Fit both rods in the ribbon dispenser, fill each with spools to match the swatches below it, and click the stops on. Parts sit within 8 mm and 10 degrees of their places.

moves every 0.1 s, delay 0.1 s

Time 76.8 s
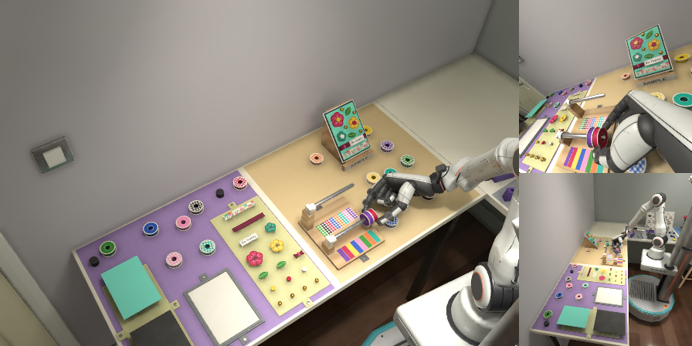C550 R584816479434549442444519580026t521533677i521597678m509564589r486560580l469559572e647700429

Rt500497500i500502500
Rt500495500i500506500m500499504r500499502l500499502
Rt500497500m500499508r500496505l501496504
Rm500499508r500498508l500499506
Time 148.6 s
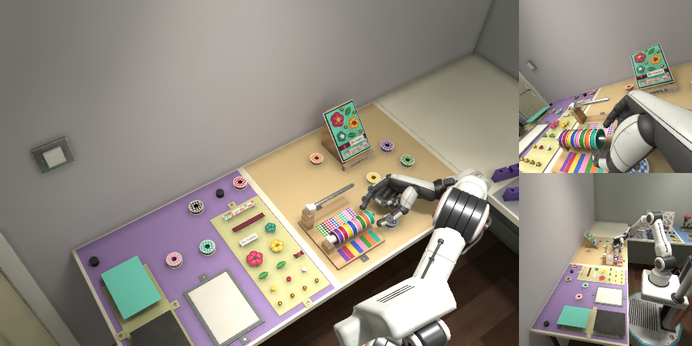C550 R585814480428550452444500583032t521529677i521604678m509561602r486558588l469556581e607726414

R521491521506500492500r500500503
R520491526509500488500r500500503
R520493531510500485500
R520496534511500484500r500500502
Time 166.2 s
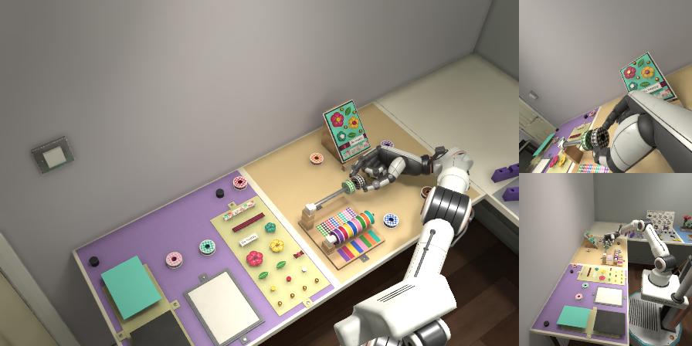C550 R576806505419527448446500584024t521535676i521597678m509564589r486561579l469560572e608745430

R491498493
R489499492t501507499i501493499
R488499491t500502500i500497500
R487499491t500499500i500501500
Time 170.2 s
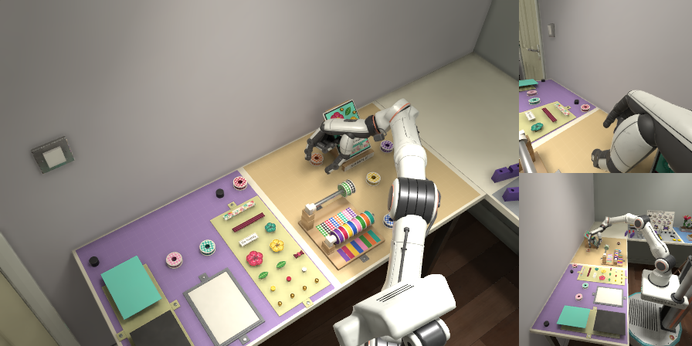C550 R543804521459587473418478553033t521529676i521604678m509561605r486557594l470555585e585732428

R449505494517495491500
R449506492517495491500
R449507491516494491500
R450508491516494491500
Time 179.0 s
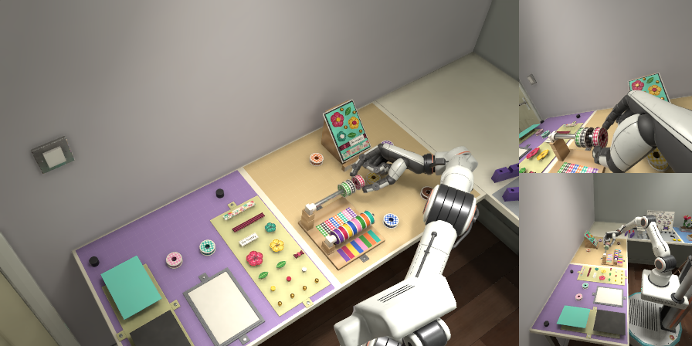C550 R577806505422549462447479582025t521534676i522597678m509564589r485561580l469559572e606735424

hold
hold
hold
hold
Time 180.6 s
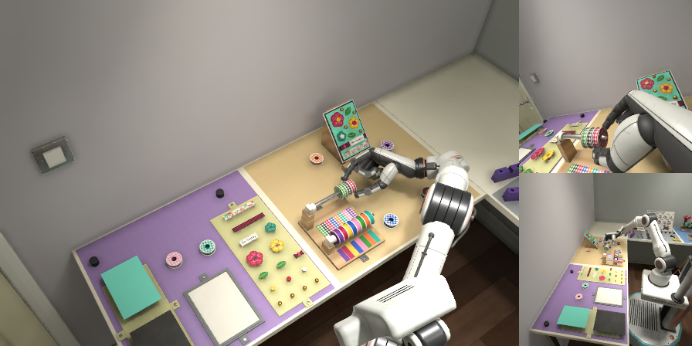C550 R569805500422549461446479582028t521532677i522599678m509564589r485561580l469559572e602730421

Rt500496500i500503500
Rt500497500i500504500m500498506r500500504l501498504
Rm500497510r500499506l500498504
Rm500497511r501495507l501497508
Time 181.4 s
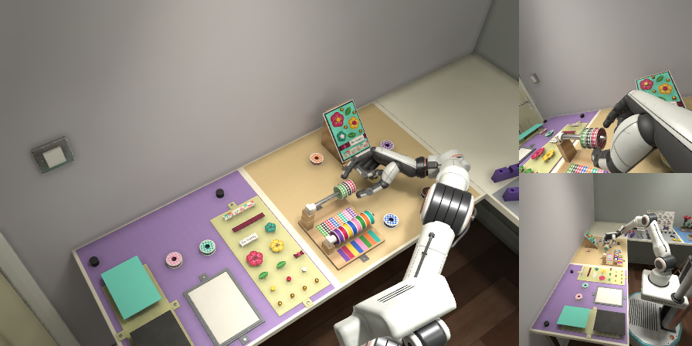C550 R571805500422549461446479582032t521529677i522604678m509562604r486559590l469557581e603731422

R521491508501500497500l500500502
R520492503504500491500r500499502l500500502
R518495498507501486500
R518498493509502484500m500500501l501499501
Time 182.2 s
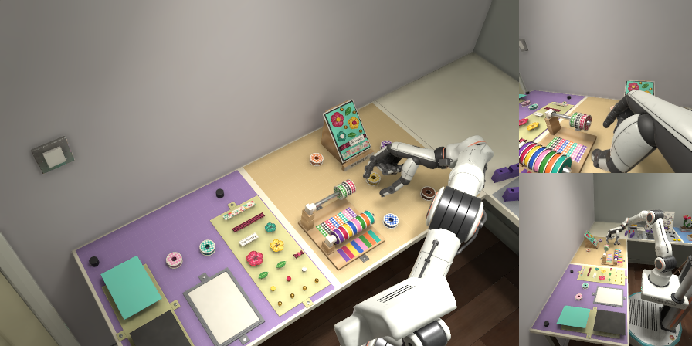C550 R588804499443578474442485580032t521529677i522604678m509561605r486557594l470555585e602722412

R513507480509501483500
R511508479509501482500
R509509479508501482500
R508509480508501482500
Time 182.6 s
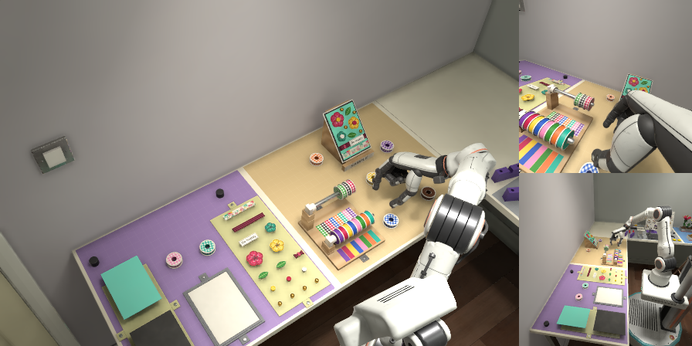C550 R594809492464592486441490580032t521529677i522604678m509561605r486557594l470555585e596712399

R507509481508501482500
R505509482508501482500
R503508483508501482500
R502506486509501482500
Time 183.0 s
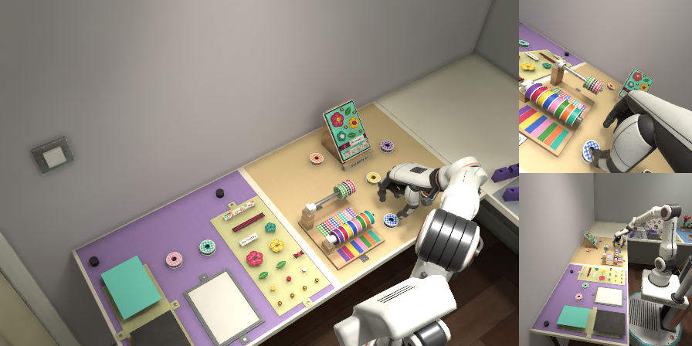C550 R599814484489599498441496581032t521529677i522604678m509561605r486557594l470555585e587705385

R500505490508501485500
R499504493505501488500
R499502496503501493500
hold
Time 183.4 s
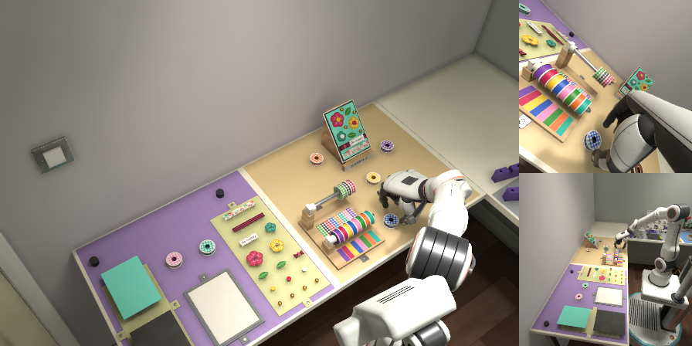C550 R600817481510599507442500582032t521529677i522604678m509561605r486557594l470555585e579702373

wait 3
R500500500
hold
R500500500
R500500500
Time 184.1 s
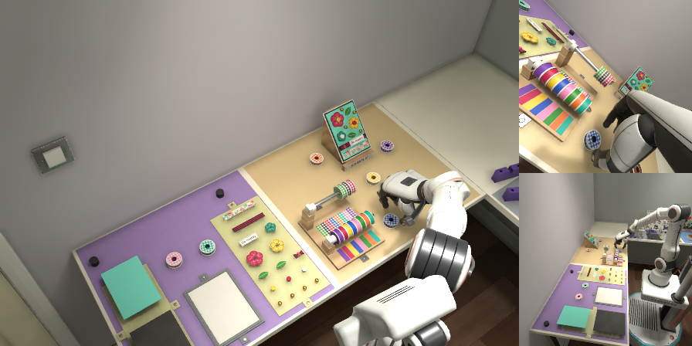C550 R600817481511599508442500582032t521529677i522604678m509561605r486557594l470555585e579702372

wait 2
R499506499
R498513499500500499500
R498517499
R499516500t500503500i499497500
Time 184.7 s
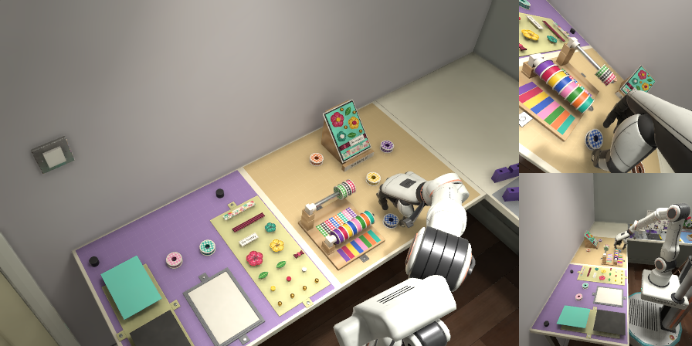C550 R600820481511599508442500582032t521529677i522604678m509561605r486557594l470555585e579702373

R499513499t500505500i499494500
R500509499t500505500i500494500
R500504499t500504500i500493500
Rt500504500i500493500
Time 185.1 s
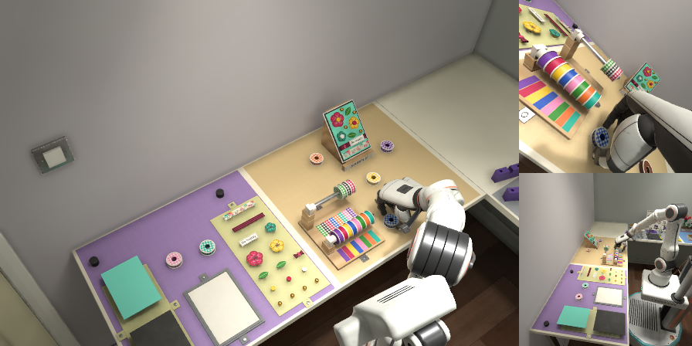C550 R600826481511599508442500582026t521533677i521599678m509561605r486557594l470555585e581702376

Rt500501500i500497499
Rt501505499i501495498m500500498r500500498l500501498
R500499500t501509498i501491498m500499495r500500496l501500496
R500494500t501511498i501491498r500500496l501501496
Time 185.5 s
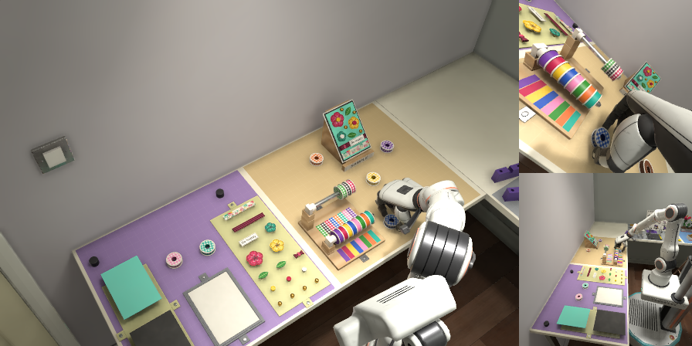C550 R600826481511599508442500582024t521534677i521597678m509562605r486557594l470555584e581702376

R500488500500500501500i501490498m500500495r500500496l501501496
R500486503497500505500m500500495r500500496l501501496
R500487506493500510500i501490498r500500496
R500489509490500514500m500500496r500501496l500501497
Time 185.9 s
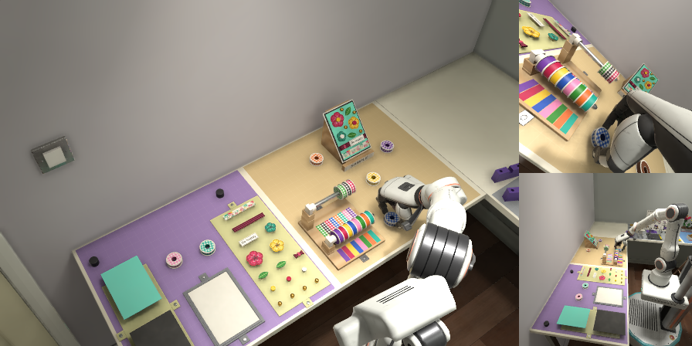C550 R599822481508599507442499582023t522535677i521596678m509561598r486557588l470557579e581702376

R500490511489500515500m500500496r500501496l500501497
R499491513489501515500
R498491513490501515500t500511498m500501496r499501496l500501497
R497492514490501515500
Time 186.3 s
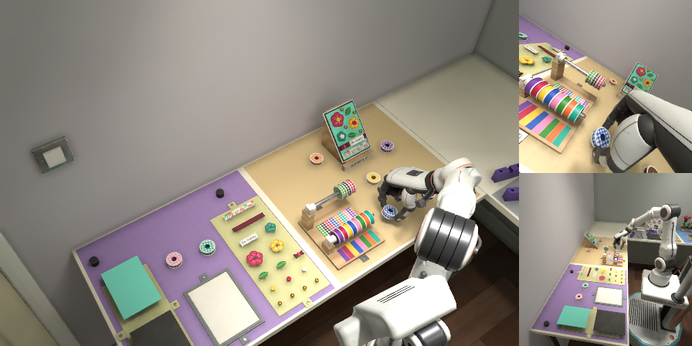C550 R598818485487599491443500582023t522535677i521596678m509561593r486558583l470558575e588706387

R496492515490500516500
R495493516489500516500m500502498r500502499l500501499
R495493516489501515500
R493493515490501515500
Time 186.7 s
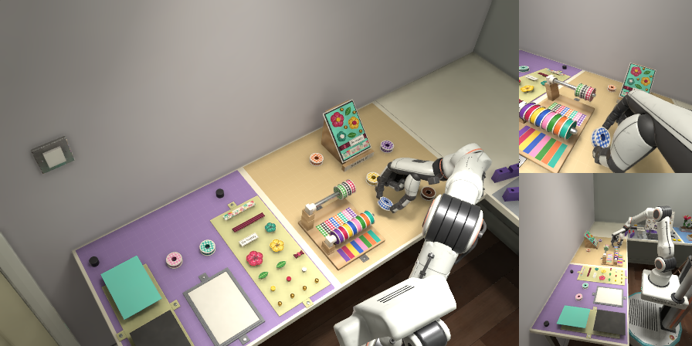C550 R595813491465591476443499582023t521535677i521596678m509563590r486559581l469559573e596713401

R492494515490501516500t501510498r499502499
R492495515490501516500
R491495514490501516500
R490496513490500515500
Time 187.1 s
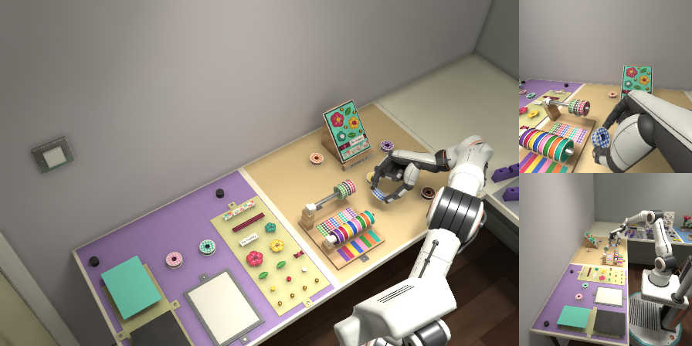C550 R592810498446576464444500583024t521535677i521596678m509564589r486561580l469560572e603724414

R489497512490500515500
R487498510490501516500
R487498508490501516500
R486499506490501515500
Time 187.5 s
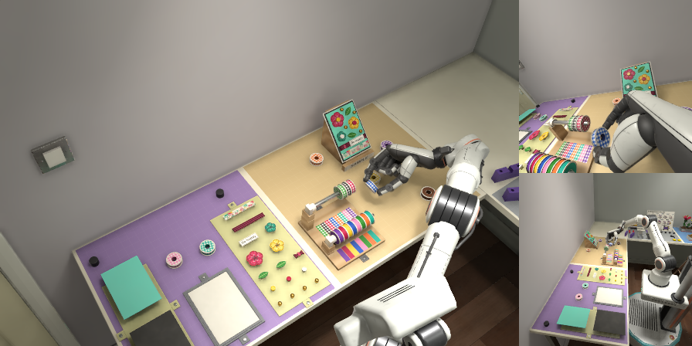C550 R586807503431555454444499583024t521535677i521596678m509564589r485561580l469560572e607736424

R486500504490501515500
R486502502489501516500
R487502500490501515500
R489502498492501512500
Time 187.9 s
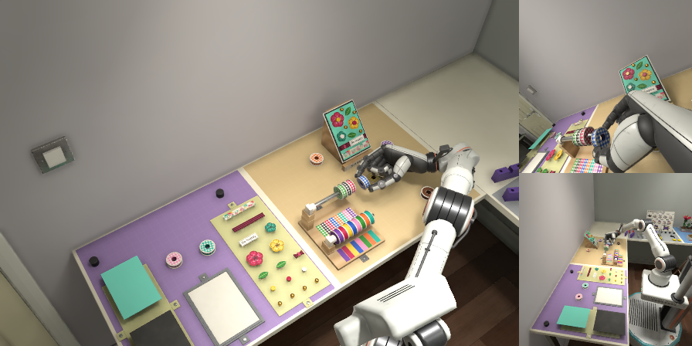C550 R580806505420530448445500583024t521535677i521596678m509564589r485561580l469560572e609746430

R492501497494501509500
hold
R499500498499500501500
hold
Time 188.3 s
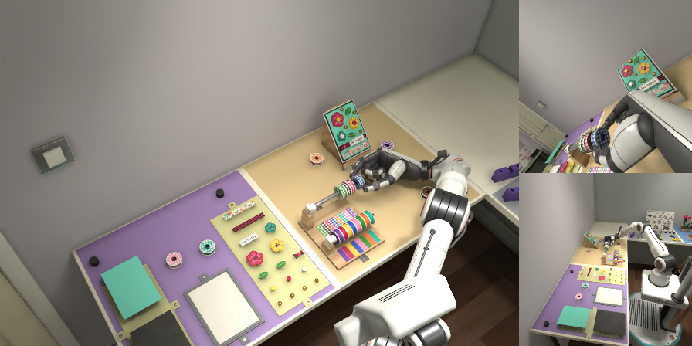C550 R577806505417514446446500584024t521535677i521596678m509564589r485561580l469560572e609750433

hold
R499499499
hold
R499498498
R498498498
hold
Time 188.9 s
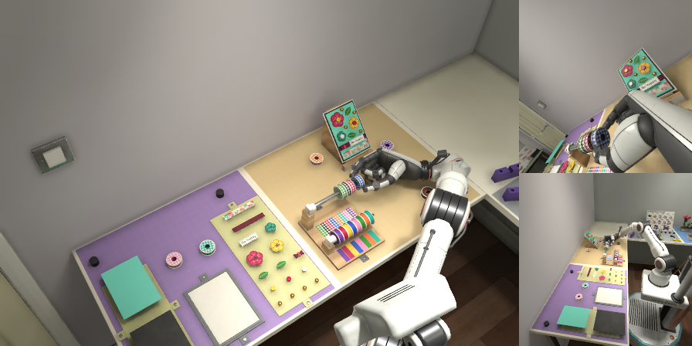C550 R576806505417514446446500584024t521535677i521596678m509564589r485561580l469560572e609750433

hold
hold
R497499497500499500500
R494499495500498500500
R491499494
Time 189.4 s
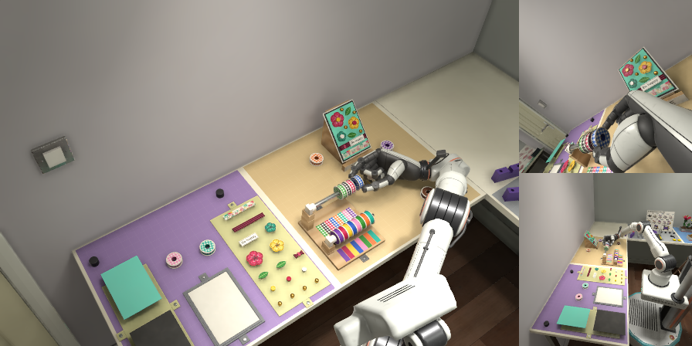C550 R575806504417514445445500583024t521535677i521596678m509564589r485561580l469560572e609750433

R490499493t501508499i501492499
R489499491t500503500i500497500
R488498491t500499500i500501500
R490498493t500499500
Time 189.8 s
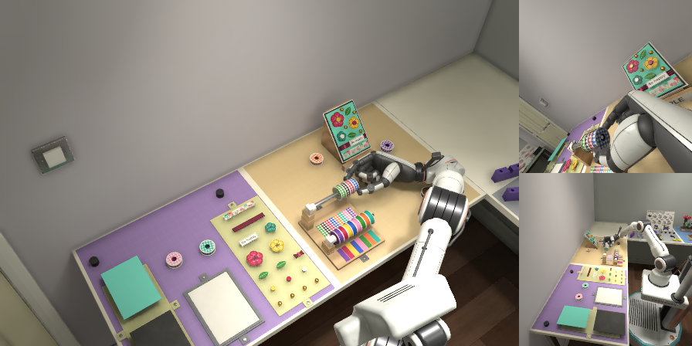C550 R571806501418514445444500583025t521534677i521597679m509564589r485561580l469560572e607747432

R494499495t500498500i500502500
R497499497t500498500i500502500
Rt500495500i500506500m500499502r500499502l500499502
Rm500499508r500500505l500500504
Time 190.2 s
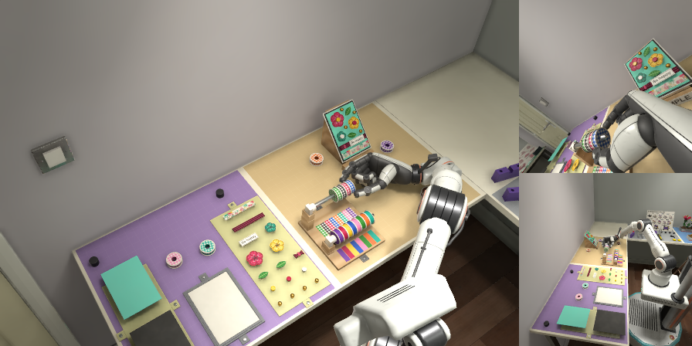C550 R569806500418514445444500583029t521532677i521600678m509564589r485561580l469560572e606744431

Rt500498500i500503500m500497511r500498505l500498505
Rm500498510r501495506l501497508
Rm499500508r500497506
R501499499m499500503r500498505l501500504
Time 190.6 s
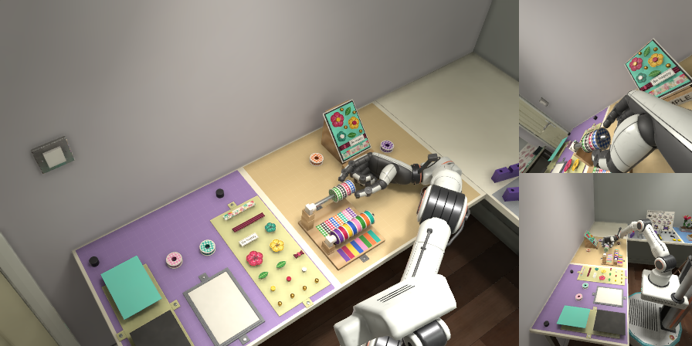C550 R569806500418514445444500583032t521529677i521604678m509561601r486557587l469556580e606744431

Rm500501503l501500502
Rr500500503l501500502
Rm500501502
Rr500501502l501499502
Rr500501502
R502499500
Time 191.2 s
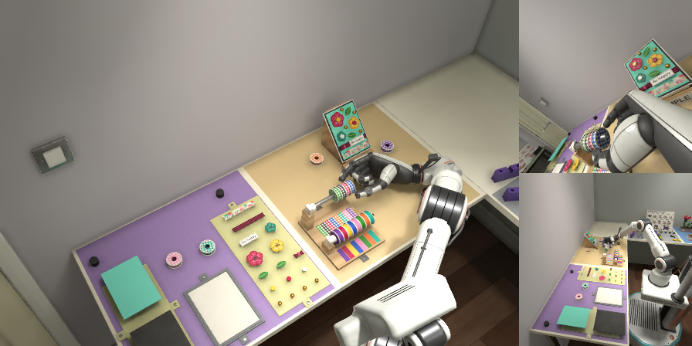C550 R569806500418514445444500583033t521529677i521604678m509562605r486557592l470556584e606745431

R507498503
R513496507
R518494511
R518493513503499498500
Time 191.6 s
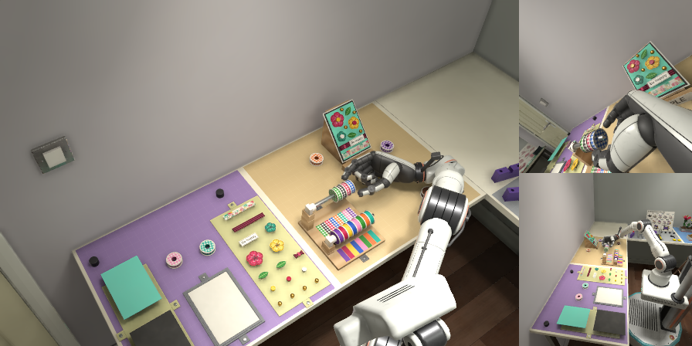C550 R572806502418514445444500583033t521529677i521604678m509562605r486557594l470555585e607747432

R513492513507498495500
R507491512511497491500
R501491510513497489500
R497491509514497489500
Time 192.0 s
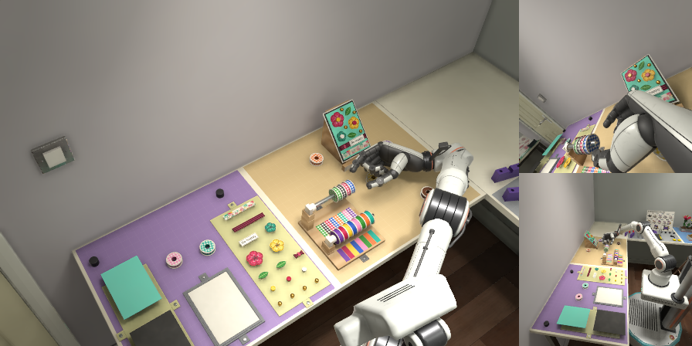C550 R579803508421525444442497581033t521529677i521604678m509562605r486557594l470555585e609751433

R493492509515496488500
R489492508515496488500
R485492507514497488500
R483493507514497488500
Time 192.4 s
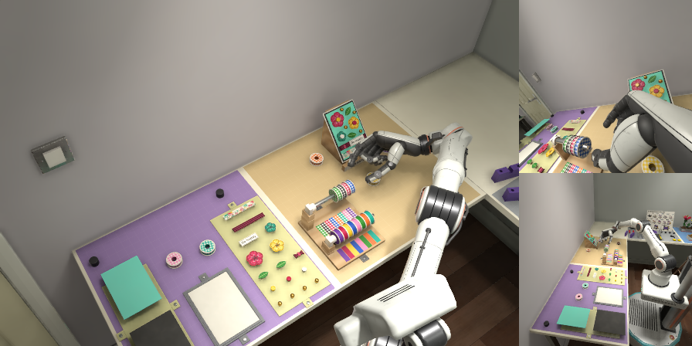C550 R577802512431550448436491576033t521529677i521604678m509562605r486557594l470555585e605746433

R481494507515496488500
R480495506515496489500
R478496505514497488500
R476497505514497488500
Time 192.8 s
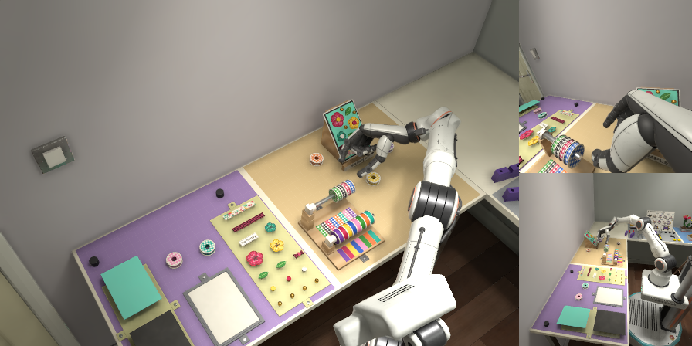C550 R569801516444571457430487570033t521529677i521604678m509562605r486557594l470555585e598738430

R475497505515497488500
R475499506515497488500
R475500506515496488500
R475501507515496489500
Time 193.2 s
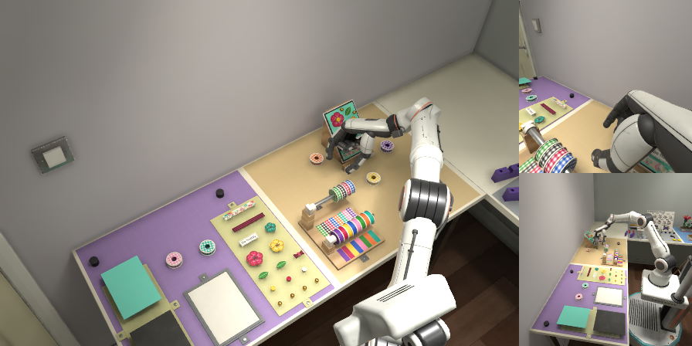C550 R560802520461587471424487563033t521529677i521604678m509562605r486557594l470555585e589729424

R476503507515497488500
R478505508515497488500
R479506510515496489500
R482508512515496488500
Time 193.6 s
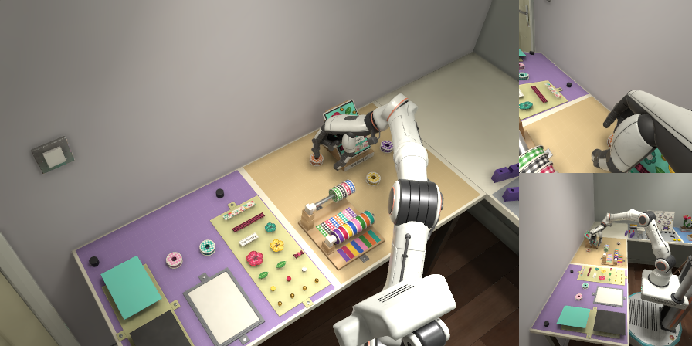C550 R551804525479597489418488556033t521529677i521604678m509562605r486557594l470555585e581722419

R484510513515497488500
R487512515515497489500
R490514518515496489500
R496516520515496488500
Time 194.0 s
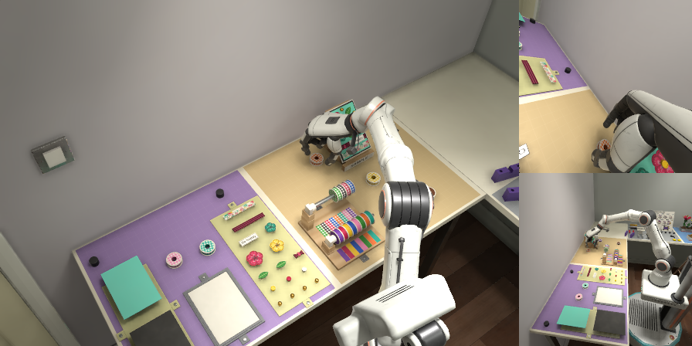C550 R545809532496599509413492549033t521529677i521604678m509562605r486557594l470555585e576720416

R501516521515496488500
R504513518514497490500
R506509513511498492500
R505504507507498495500
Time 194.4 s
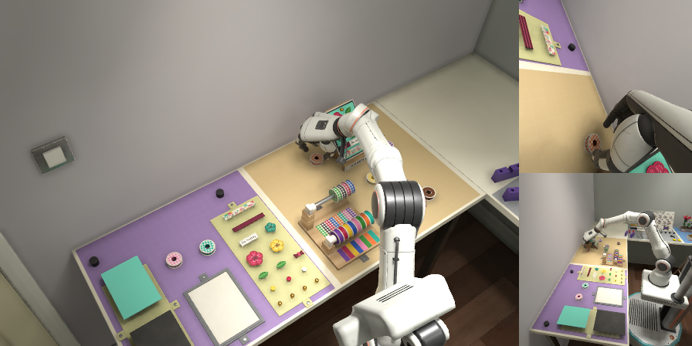C550 R545815542512595529410498543033t521529677i521604678m509562605r486557594l470555585e572720417

hold
hold
hold
R500506499
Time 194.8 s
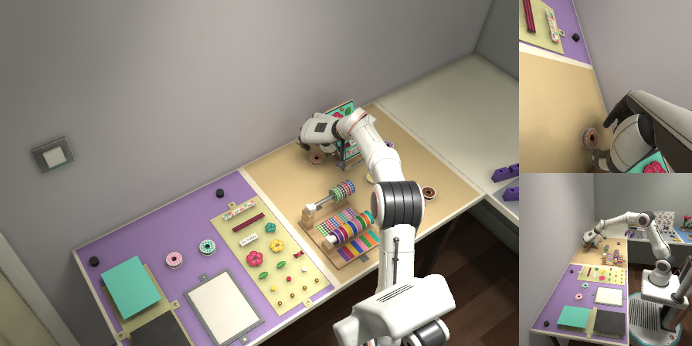C550 R546816545516592535409500541033t521529677i521604678m509562605r486557594l470555585e572720417

R500513499
R500518499
R500516500t500504500i500495500
R500514499t500506500i500493500
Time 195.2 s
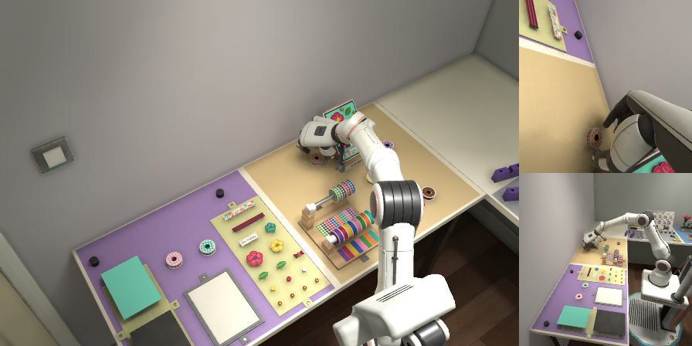C550 R546821545516592535409500541033t521529677i521604678m509562605r486557594l470555585e572721418

R500509499
R500503499t500505500i500493500
R500500499t500500499i500497499
Rt501504499i501494499m500500499r500500499l500500499
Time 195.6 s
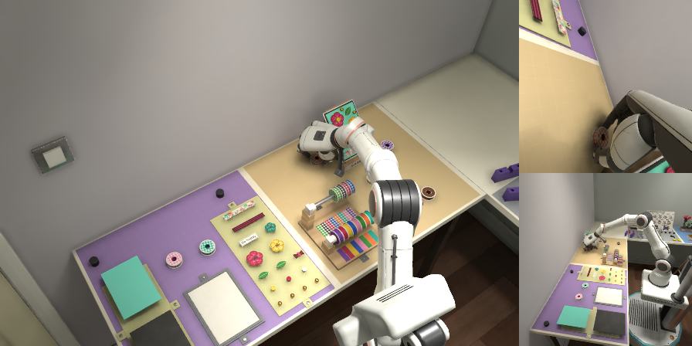C550 R546826545516592535409500541025t521534677i521598679m509562605r486557594l470555585e572723420

Rt501508498i501491498m500500496r500500496l500500496
Rt501511498i501490498m500500495l501500496
Rm500500495r500500496l501501496
R500496499t501511498m500500496r500500496l501501496
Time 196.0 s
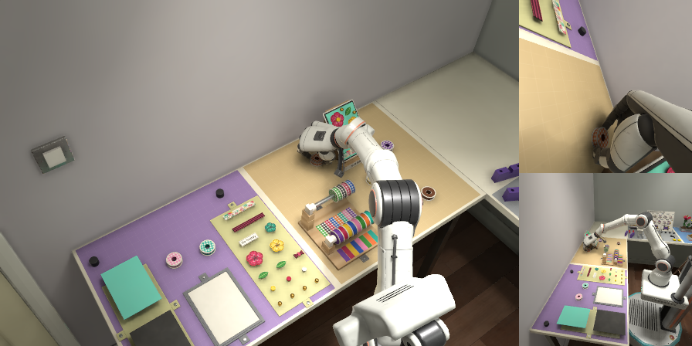C550 R546826545516592535409500541024t521534676i522596678m509562601r486557591l470555582e572723420

R500490499m500500496r500500496
R499483495498501502500i501490498m500500496r500501496l501501497
R497478486493503506500m500500496r500501496l500501497
R498475478489504509500m500500496r500501496l500501497
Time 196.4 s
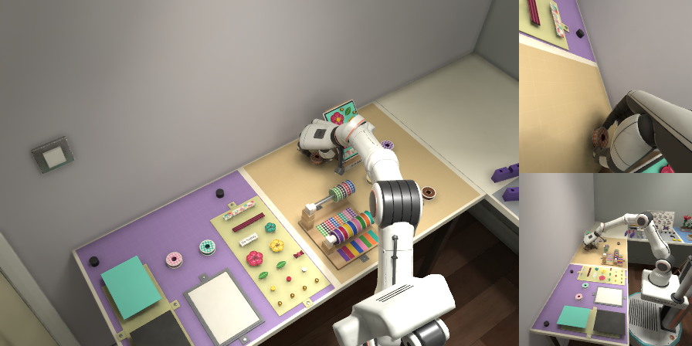C550 R546822544515593534409499542023t521535676i522596678m509562596r486557586l470557578e572721418

R500474475487505511500m500500496r499501496l500501497
R505475475485505512500m500501496l500501497
R511478477485505512500r499502498l500501498
R516482480485505512500
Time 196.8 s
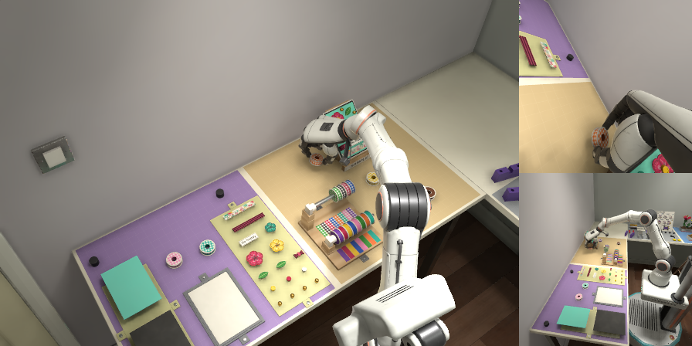C550 R545812533502599517413493549023t521535676i521596678m509562591r486558581l469558574e575718414

R520485483485505512500
R524487485484506513500m500501499r500502499l500501499
R526490487484505513500
R529492488484505512500
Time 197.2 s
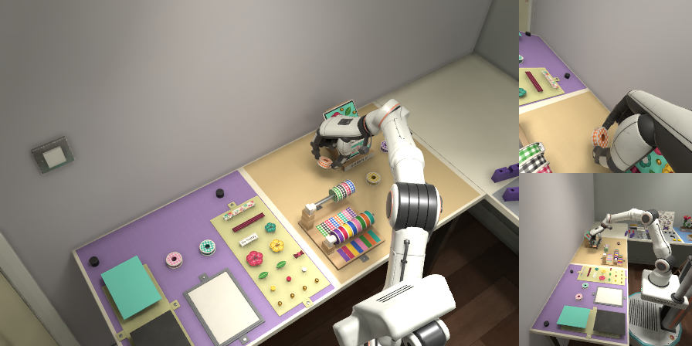C550 R552805525484599497419489557024t521535676i521596678m509563590r486560580l469559573e580718414

R531494489485505512500
R531496490485505513500
R530498490485505512500
R529500490484505512500
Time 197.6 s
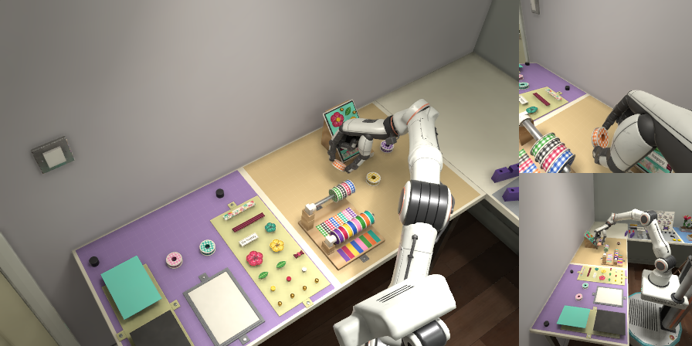C550 R563802519465591478426487566024t521535676i521596678m509564589r486561580l469560572e589724419

R526501490485505512500
R524504490485505512500
R521505489485505512500
R516506487485505513500
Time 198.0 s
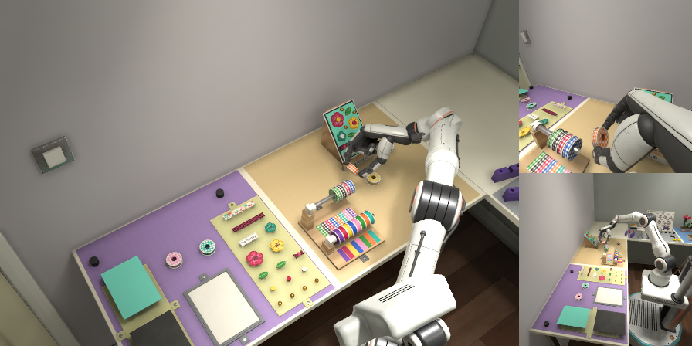C550 R574802514447577463433490574024t521535676i521596678m509564589r486561580l469560572e598731424

R510507486486505513500
R505508485486505512500
R501509485485504512500
R499507487487504510500
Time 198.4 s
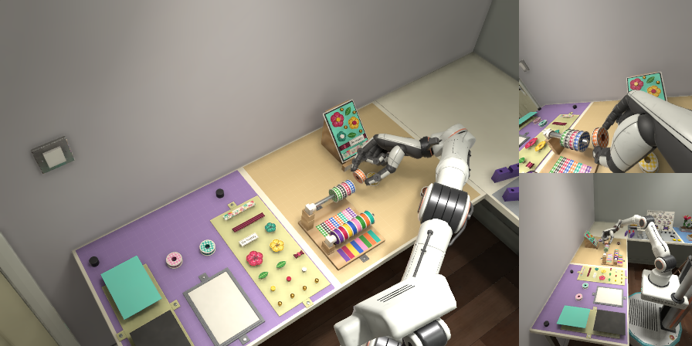C550 R578804508431556454441494581024t521535676i521596678m509564589r486561580l469560572e604737426

R497505491490503508500
R498502494494502505500
hold
hold
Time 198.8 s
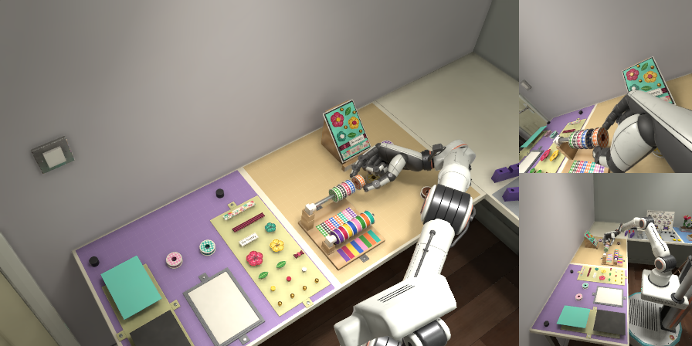C550 R577806505423539450446500584024t521535676i521596678m509564589r486561580l469560572e606739427

hold
hold
R496499498
R492498496
R489498494
